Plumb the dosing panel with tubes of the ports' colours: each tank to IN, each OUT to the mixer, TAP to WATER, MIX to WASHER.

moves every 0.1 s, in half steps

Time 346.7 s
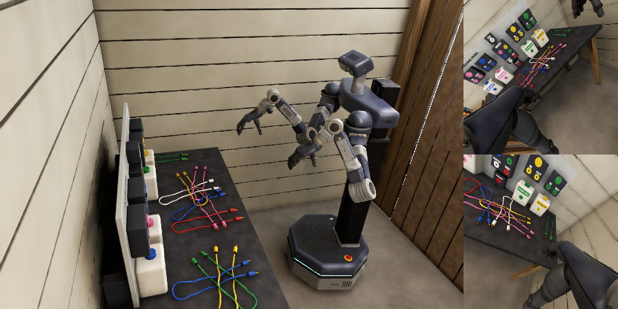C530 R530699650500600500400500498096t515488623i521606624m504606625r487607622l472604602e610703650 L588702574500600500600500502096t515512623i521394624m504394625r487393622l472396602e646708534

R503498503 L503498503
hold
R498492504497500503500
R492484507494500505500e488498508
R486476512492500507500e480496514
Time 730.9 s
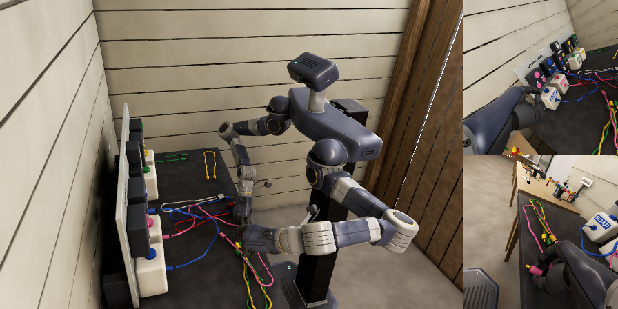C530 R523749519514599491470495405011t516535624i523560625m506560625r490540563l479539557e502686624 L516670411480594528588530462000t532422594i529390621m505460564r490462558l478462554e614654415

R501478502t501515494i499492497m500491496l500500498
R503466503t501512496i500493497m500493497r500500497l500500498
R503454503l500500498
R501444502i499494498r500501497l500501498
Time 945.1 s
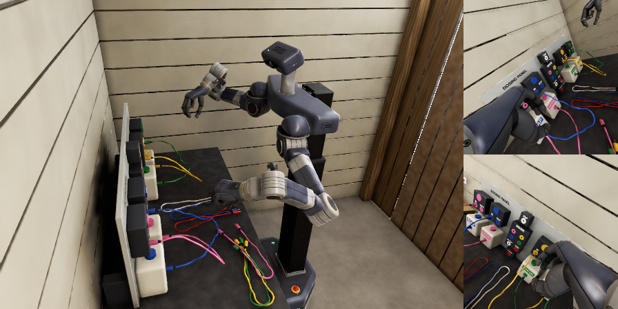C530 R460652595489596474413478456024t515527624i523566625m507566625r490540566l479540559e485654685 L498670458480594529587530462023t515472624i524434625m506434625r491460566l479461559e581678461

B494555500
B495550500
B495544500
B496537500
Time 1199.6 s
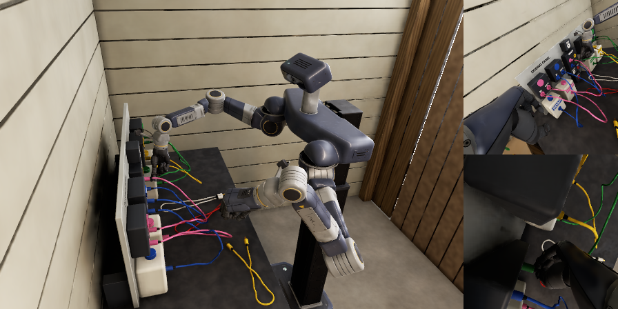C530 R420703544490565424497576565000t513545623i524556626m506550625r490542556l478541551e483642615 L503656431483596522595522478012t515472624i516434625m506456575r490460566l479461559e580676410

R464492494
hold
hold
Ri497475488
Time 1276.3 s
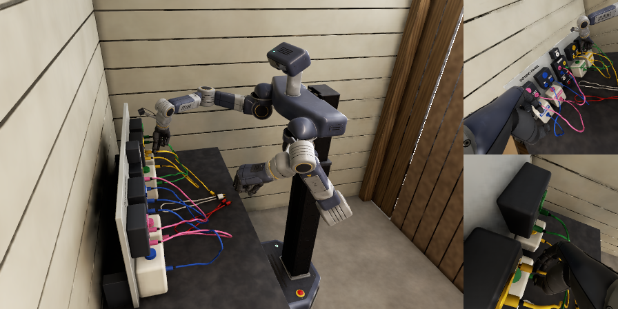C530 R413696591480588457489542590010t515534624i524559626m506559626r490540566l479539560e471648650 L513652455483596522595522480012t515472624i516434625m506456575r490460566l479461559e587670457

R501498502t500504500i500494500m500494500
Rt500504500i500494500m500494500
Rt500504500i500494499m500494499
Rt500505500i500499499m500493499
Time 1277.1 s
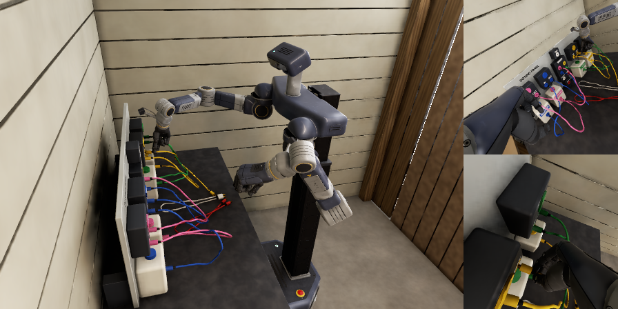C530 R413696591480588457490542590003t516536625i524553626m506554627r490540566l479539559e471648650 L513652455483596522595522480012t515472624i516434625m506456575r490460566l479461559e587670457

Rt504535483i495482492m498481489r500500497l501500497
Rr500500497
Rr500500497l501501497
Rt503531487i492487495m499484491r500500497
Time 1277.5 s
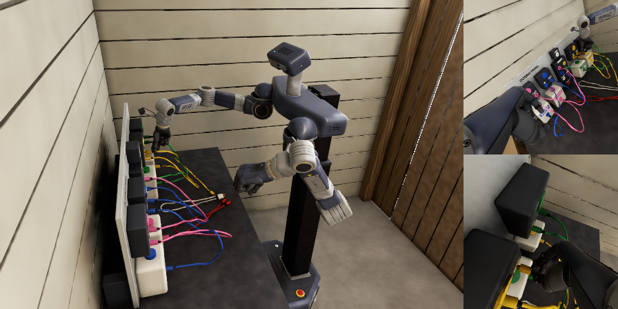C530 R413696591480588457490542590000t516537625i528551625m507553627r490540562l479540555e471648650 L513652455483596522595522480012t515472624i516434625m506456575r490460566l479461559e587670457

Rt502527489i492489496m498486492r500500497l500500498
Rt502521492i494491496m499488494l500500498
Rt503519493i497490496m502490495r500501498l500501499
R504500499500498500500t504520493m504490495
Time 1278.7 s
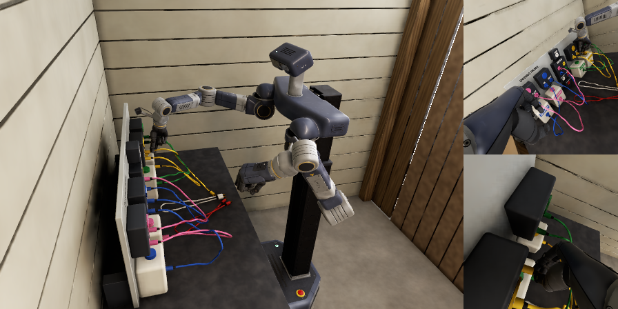C530 R410695591481589458489541591000t513538625i523554627m505552625r490541560l478541554e471647646 L515651455482596522595522479012t515472624i516434625m506456575r490460566l479461559e586670456

Rt505529487m500485492
Rt505530486i497483492l500500499
Rt505531486i496483493m501484492
Rt505533485i495483493m501484491r500501499
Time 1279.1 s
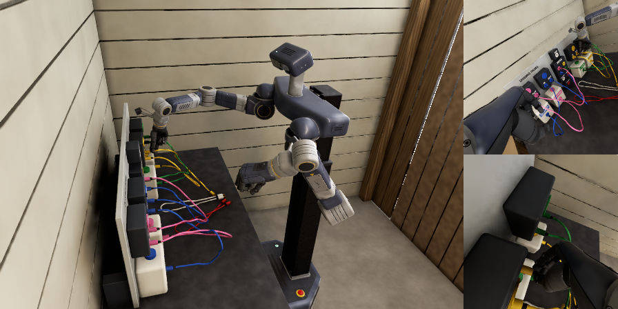C530 R410695591481589458490541591000t513537625i524552626m504552626r490541559l478541553e470647646 L515651456482596522595522479012t515472624i516434625m506456575r490460566l479461559e586670456

R475504492t505534484i494484493m501483491
R486504496t506535483i496482491
R496504501498500501500t506536482i495481491m498483490
R504500502m498483490
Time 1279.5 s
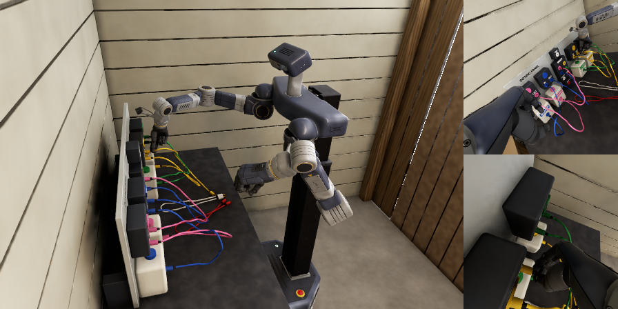C530 R411695591481588457490541590000t514537625i525552626m506552626r490542559l478541553e471647648 L513652455483596522595522480012t515472624i516434625m506456575r490460566l479461559e586670456

R504500502t504527488i496488494m499489493r500499501l501500501
R503500500t501513496i497496498m500496497r500500502l501498503
Rt500494499i499510500m500510499r500497504l501498504
R503500503t500491500i499513500m499511500r500499506
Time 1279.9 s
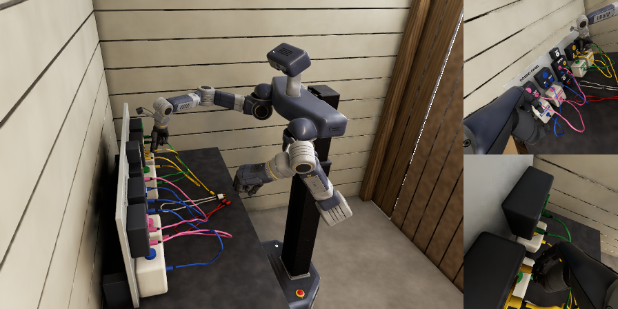C530 R411695591481588457489542590006t515536624i525557626m507558625r490540562l479539556e471647649 L513652455483596522595522480012t515472624i516434625m506456575r490460566l479461559e586670456

Rt500490499i498512498m499511499
Rt500494500i499506499m500505500l500500502
Rt500499500i499500500m500501500
Ri500498501r500500501
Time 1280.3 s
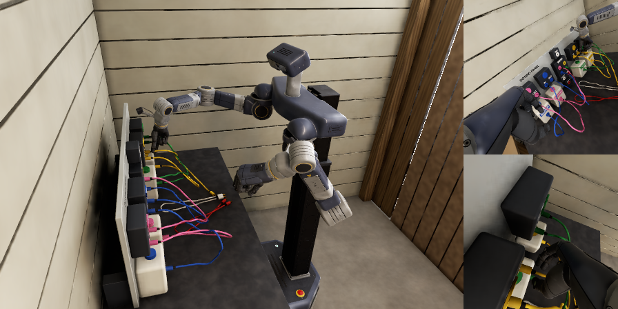C530 R411695591481588457489542590022t515529624i523565625m506565625r490540566l479539559e471647649 L513652455483596522595522480012t515472624i516434625m506456575r490460566l479461559e587670457

R507496505l500500501
R512492508
R522484513
R530480519e509486526
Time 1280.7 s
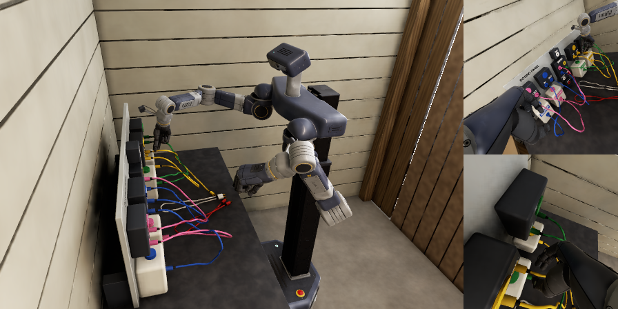C530 R414693592481588457489541590020t515529624i523564626m506565625r490540566l479539559e472646652 L513652455483596522595522480012t515472624i516434625m506456575r490460566l479461559e587670457

R528480518
R523484515
R512492508
R504498505
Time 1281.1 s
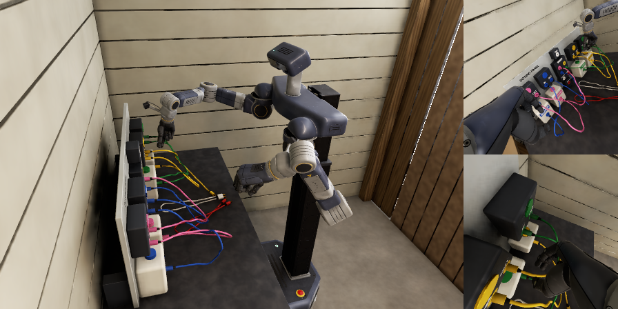C530 R418690595480588457489541590020t515529624i523564626m506565625r490540566l479539559e473644656 L513652455483596522595522480012t515472624i516434625m506456575r490460566l479461559e587670457

R501500502
hold
R504498502i500501500
R510496505
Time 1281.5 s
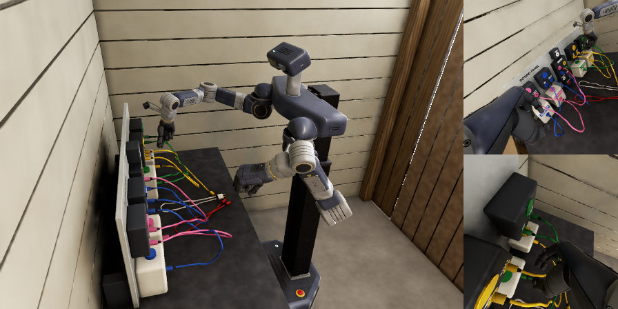C530 R419690595481588457489541590020t515529624i523564626m506565625r490540566l479539559e473644656 L513652455483596522595522480012t515472624i516434625m506456575r490460566l479461559e587670457

R519492507t500499500m500501500
R536488511
R553484515t500498500i500501500e513488528
R572484520t500499500m500501500e524466540
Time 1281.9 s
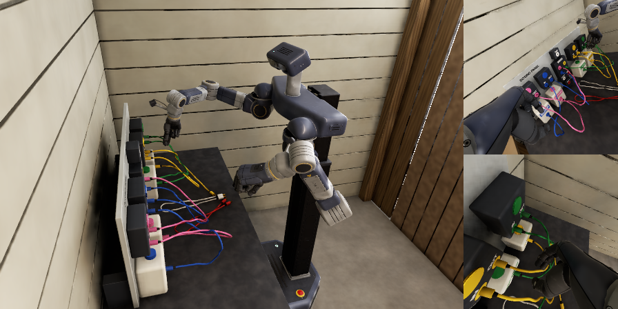C530 R425688597481588457489542590022t515528624i523565626m506565625r490540566l479539559e475643660 L513652455483596522595522480012t515472624i516434625m506456575r490460566l479461559e587670457

R586488524t500499500i500502500m500501500e532456546
R593498526i500501500e531476545
R593506526e525508544
R583512523e519518534
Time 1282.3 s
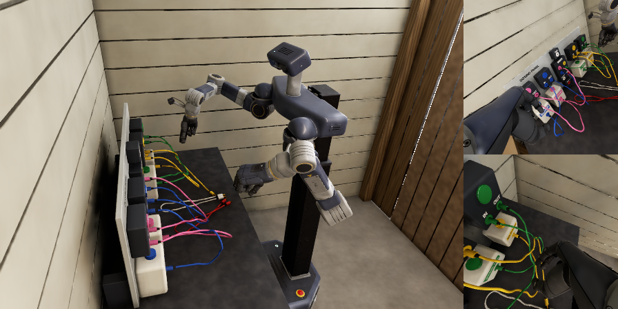C530 R445687601480588457489541590024t515528624i523566626m506566625r490540566l479539559e482638670 L513652455483596522595522480012t515472624i516434625m506456575r490460566l479461559e587670457

R569518520e516514528
R549514514
R529508507
R514504504
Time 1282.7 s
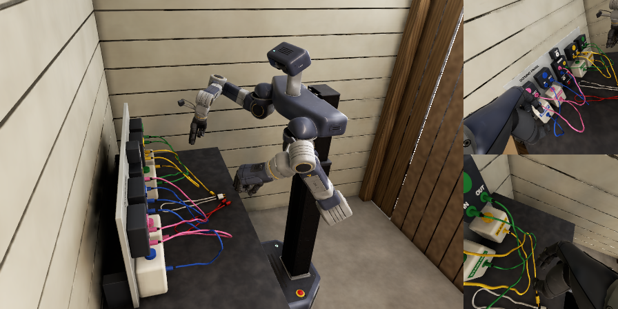C530 R456690604480588457489542590024t515528624i523566626m506566625r490540566l479539559e485640675 L513652455483596522595522480012t515472624i516434625m506456575r490460566l479461559e587669457

hold
hold
hold
Re497510500
Re492532497
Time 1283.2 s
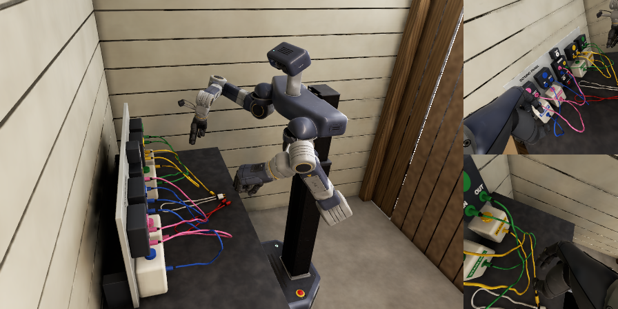C530 R456690604481588457489542590024t515528624i523566626m506566625r490540566l479539559e485641675 L513652455483596522595522480012t515472624i516434625m506456575r490460566l479461559e587669457

Re489542493
Re491536492
hold
hold
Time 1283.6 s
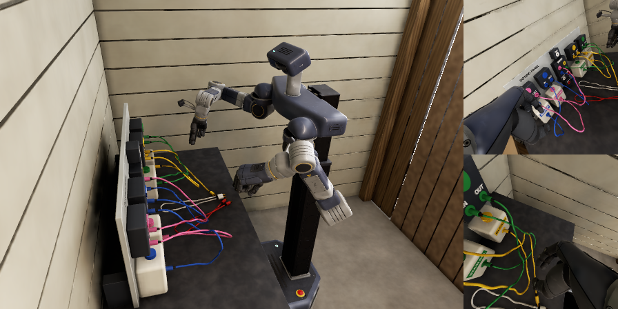C530 R456690604481588457489542590024t515528624i523566626m506566625r490540566l479539559e483648674 L513652455483596522595522480012t515472624i516434625m506456575r490460566l479461559e587670457

hold
B500504500
B501514500
B503527500
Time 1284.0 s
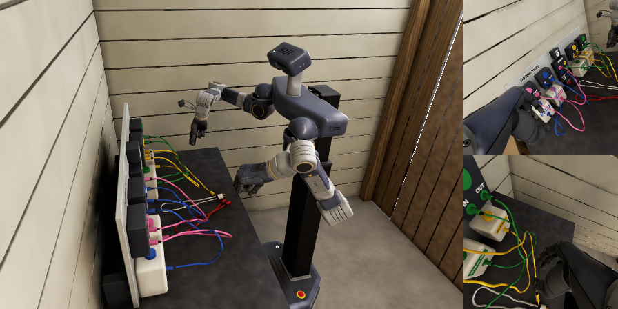C530 R457690602481588457489542590024t515528624i523566626m506566625r490540566l479539559e484648672 L513651453483596521595522479012t515472624i516434625m506456575r490460566l479461559e587669454

B505539500
B506548500
B506553500
B505555500
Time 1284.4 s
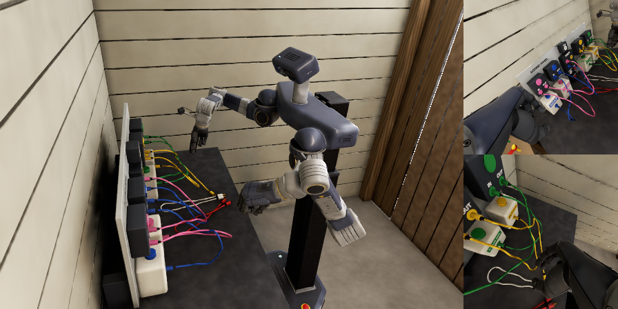C530 R459690582481588457489541590024t515528624i523566626m506566625r490540566l479539559e486648652 L516652432483596522595522480012t515472624i516434625m506456575r490460566l479461559e590670435

B505553500
B505547499
B504537499
B503526500
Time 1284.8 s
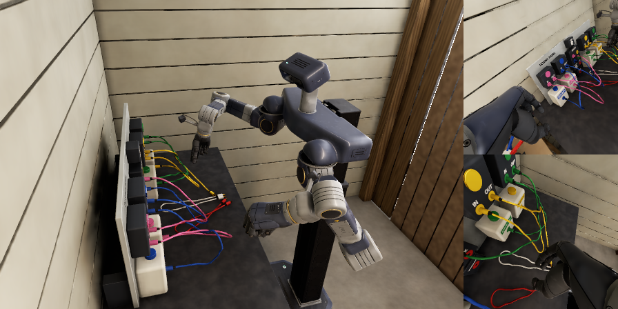C530 R463690559481588458490541591024t515528624i523566626m506566625r490540566l479539559e489648632 L519652410483596522595522480012t515472624i516434625m506456575r490460566l479461559e592669414

B502513501
hold
hold
hold
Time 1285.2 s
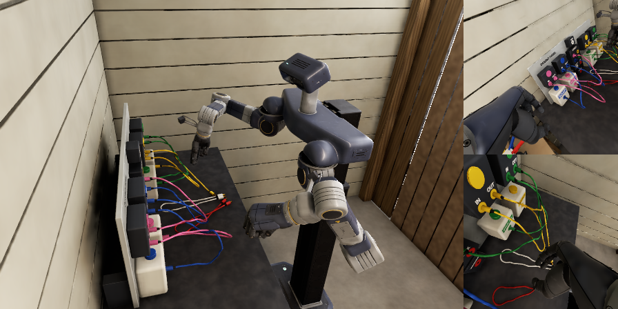C530 R462690559481588457490542590024t515528624i523566626m506566625r490540566l479539559e490648629 L519651409483596522595522479012t515472624i516434625m506456575r490460566l479461559e593669410

hold
hold
hold
hold
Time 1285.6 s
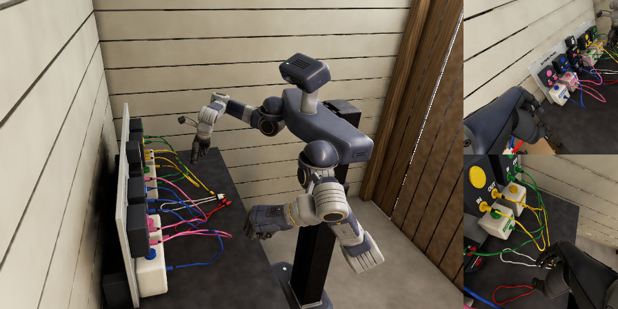C530 R462690558481588457489541590024t515528624i523566626m506566625r490540566l479539559e489648628 L519652408483596522595522480012t515472624i516434625m506456575r490460566l479461559e593669411

hold
hold
R497506508500498500500e504498505
R492512512500494500500e512488514
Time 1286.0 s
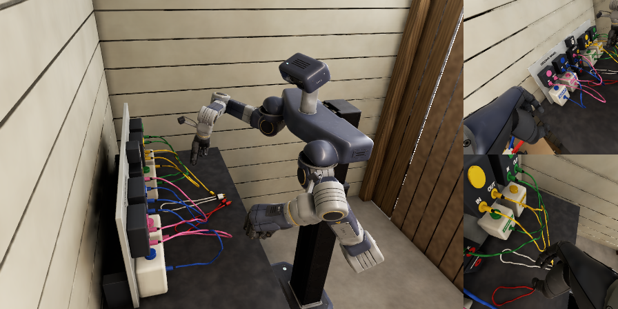C530 R462691559481588457488541590024t515528624i523566626m506566625r490540566l479539559e490648628 L519652409483596522595522480012t515472624i516434625m506456575r490460566l479461559e593670410

R487518519503484500500e518478518
R485522523506476500500e521476521
R487524525506470500500e524474522
R491522523507466499500e522486523
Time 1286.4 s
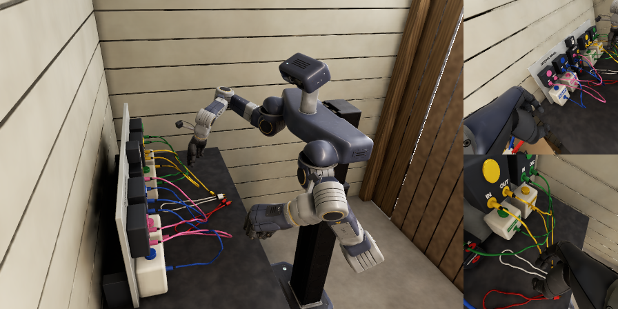C530 R459696563490590458471538588024t515528624i523566626m506566625r490540566l479539559e494643633 L519652409483596522595522480012t515472624i516434625m506456575r490460566l479461559e593669410

R495520522507466499500e518500518
R497520521507466502500
R500522521507466502500
R501522523507466502500
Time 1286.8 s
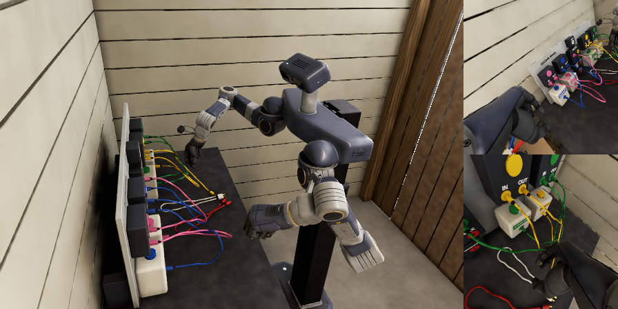C530 R458700567499592461451533581024t515528624i523566626m506566625r490540566l479539559e499644638 L519652409483596522595522480012t515472624i516434625m506456575r490460566l479461559e593669410

R504524523507464502500
R505524525507464502500
R507524523507466505500e531506526
R510526523507466505500e532506525
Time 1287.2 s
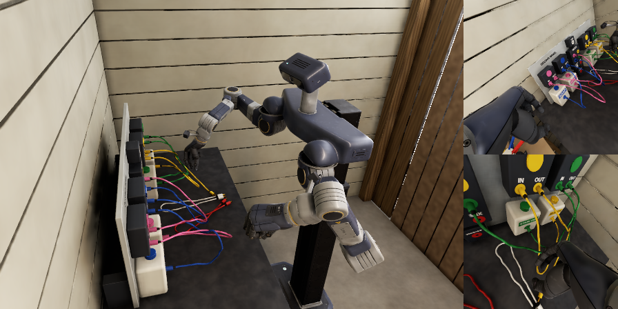C530 R460707573507594468428528564024t515528624i523566626m506566625r490540566l479539559e505646644 L519652409483596522595522479012t515472624i516434625m506456575r490460566l479461559e593669410

R510526523505466503500e534506524
R511526522505466503500
R512526524505464506500
R512526524505464506500
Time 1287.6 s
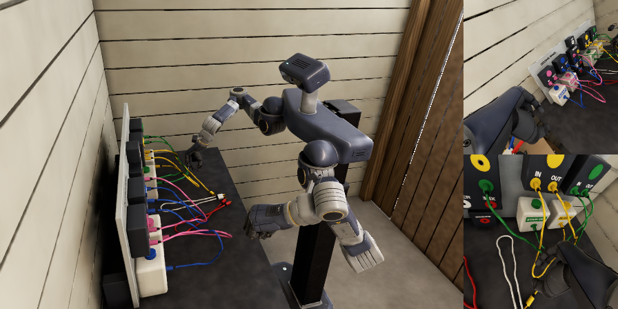C530 R462713578512596475413523544024t515528624i523566626m506566625r490540566l479539559e513649649 L519652409483596522595522480012t515472624i516434625m506456575r490460566l479461559e593670410

R512528524505466506500
R514528522504466507500
R515528521504466507500e544508518
R515528521504466507500e543500516
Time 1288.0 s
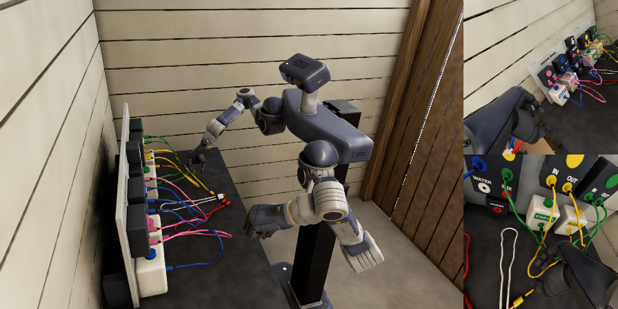C530 R465719583513597481403517520024t515528624i523566626m506566625r490540566l479539559e523651654 L519652409483596522595522480012t515472624i516434625m506456575r490460566l479461559e593670410

R515526521502464506500e543500513
R515528521502464506500
R515528521504466507500
R514526520502466509500
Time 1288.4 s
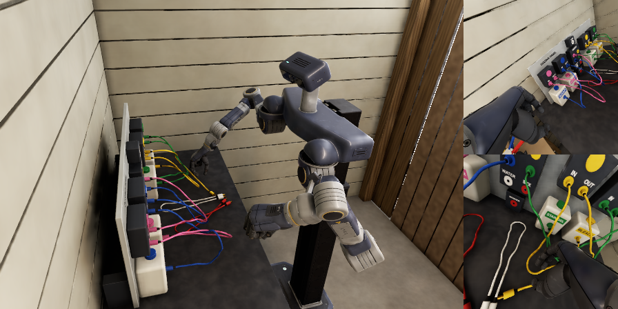C530 R468726587512598487401512494024t515528624i523566626m506566625r490540566l479539559e533652657 L519652409483596522595522479012t515472624i516434625m506456575r490460566l479461559e593669411

R514526517501466507500
R515526514501464507500
R515524514501464507500
R513524512500464506500
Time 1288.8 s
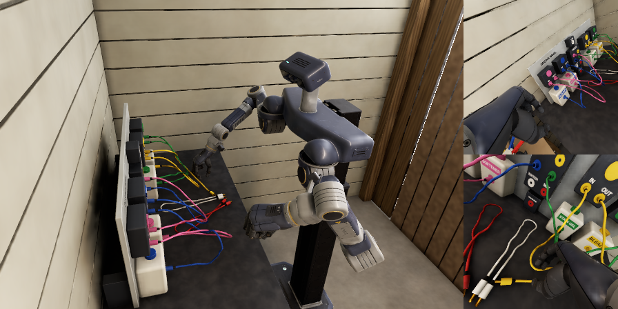C530 R470731590510599491406507467024t515528624i523566626m506566625r490540566l479539559e539650658 L519652409483596522595522479012t515472624i516434625m506456575r490460566l479461559e593669411

R512522511498464507500
R511520509499466508500
R511518507499466508500
R510516505498466507500
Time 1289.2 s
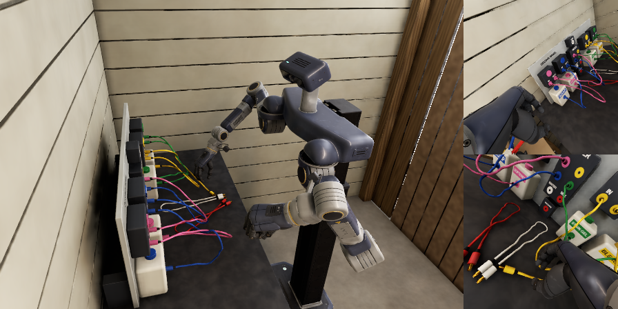C530 R472735592507599492415502447024t515528624i523566626m506566625r490540566l479539559e538645657 L519652409483596522595522480012t515472624i516434625m506456575r490460566l479461559e593669411

R509514498498468507500
R509512492498472507500
R506508492498480504500
R503506492498490501500
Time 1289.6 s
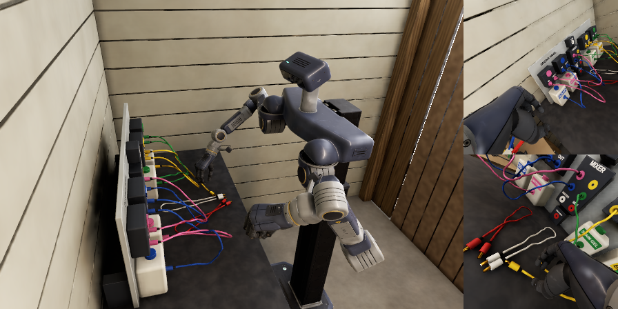C530 R473738591505600492428498431024t515528624i523566626m506566625r490540566l479539559e541652658 L519652409483596522595522479012t515472624i516434625m506456575r490460566l479461559e593669411

R502502493
R503500497500498500500
hold
hold
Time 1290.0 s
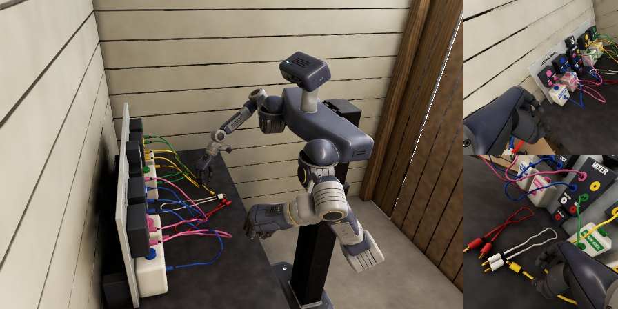C530 R473739590505600492429498429024t515528624i523566626m506566625r490540566l479539559e541654658 L519652409483596522595522480012t515472624i516434625m506456575r490460566l479461559e593669411

R506504498
R512512490497502500500i500499500m500499500
R518520482496502498500
R525526476493504498500
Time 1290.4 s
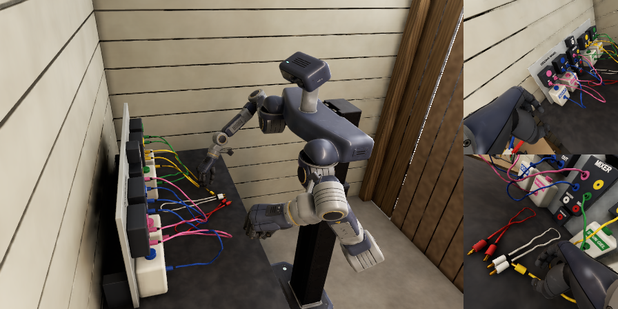C530 R476741588506599490428497430023t515528624i523566626m506566625r490540566l479539559e541655658 L519652409483596522595522480012t515472624i516434625m506456575r490460566l479461559e593669411

R523528478493504498500
R520526483495502497500
R512524490
R506522495e487508498
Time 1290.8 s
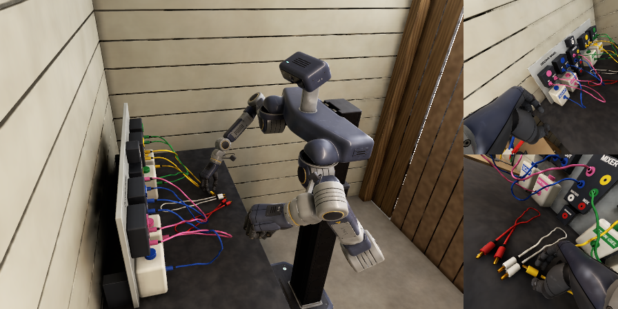C530 R479747583507599486427496432023t515528624i523565626m506565625r490540566l479539559e540659658 L519652409483596522595522480012t515472624i516434625m506456575r490460566l479461559e593669411

R504514499
R503510500
hold
Rt500501500
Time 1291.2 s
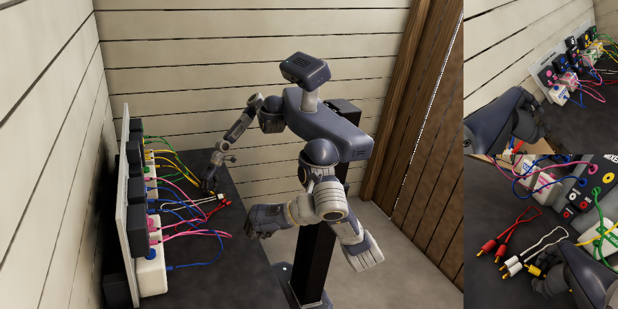C530 R480749583507599486427496432023t515527624i523565626m506565625r490540566l479539559e539660657 L519652409483596522595522479012t515472624i516434625m506456575r490460566l479461559e593669411

hold
Rt500505500i500495500m500495500
hold
Rt500505500i500494500m500495500
Rt500505500i500494500m500495500
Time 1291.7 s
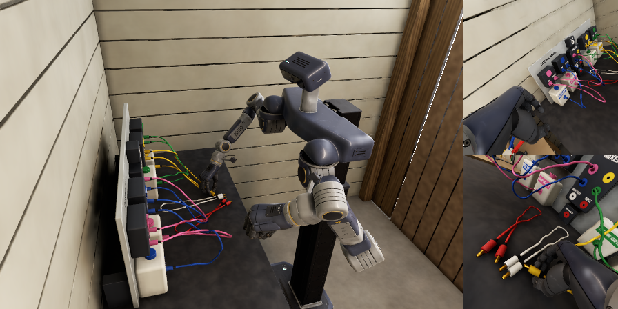C530 R480749583507599486427496432015t515531625i523561626m506561625r490540566l479539559e539660657 L519652409483596522595522479012t515472624i516434625m506456575r490460566l479461559e593669411

Rt500505500i500494500m500495500
Rt500501499i500499499m500495500
Rt500500499m500495500
Rt501507498i499495498m500499499
